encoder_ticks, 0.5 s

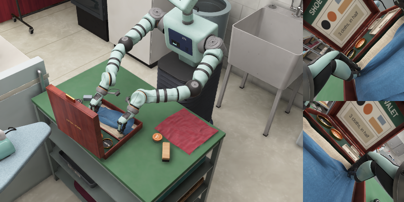R joints 94 16 -77 32 65 -46 60, 780 -35 838, 22 2 -98, 97 9 22, 1, tips 11 31 103, 16 41 105, 3 49 104. L joints 78 33 -54 59 48 -66 72, 760 160 837, 21 2 -98, -97 -9 -22, 0, tips 13 -29 104, 21 -38 104, 4 -45 104. Torso joints 171. Base. Camera 1519 1047 2100, -55 -50 -67, -70 72 4
3112,2235,1175,2411,2786,1527,2729,1,11,31,103,16,41,105,3,49,104,2933,2429,1439,2718,2594,1301,2864,0,13,-29,104,21,-38,104,4,-45,104,171,0,0,2048

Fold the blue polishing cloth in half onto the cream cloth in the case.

3116,2176,1182,2286,2796,1591,2651,0,14,44,98,16,30,100,4,48,103,2940,2414,1433,2681,2571,1336,2852,0,15,-46,98,16,-29,100,4,-43,103,171,0,0,2048
